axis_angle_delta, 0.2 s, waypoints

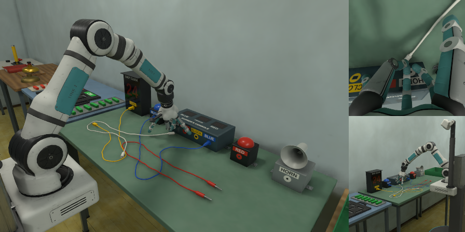R 672 101 42, 26 9 -96, 79 55 27, 7, tips 0 -6 146, 102 -33 138, 12 17 146, -5 6 147, -103 -34 137. Base. Camera -67 -647 582, 65 64 -41, 70 -71 2

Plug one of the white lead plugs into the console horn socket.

position: -0.7 0.1 -0.1; rotation: 0.02 0.29 -0.96 3.9; gripper: 0.4; thumb: 0.0 0.2 -0.1; index: 0.0 0.0 0.0; middle: 0.0 0.0 0.0; ring: 0.2 -0.2 -0.1; little: -0.3 -0.1 -0.3
base: 0.0 0.0 0.0
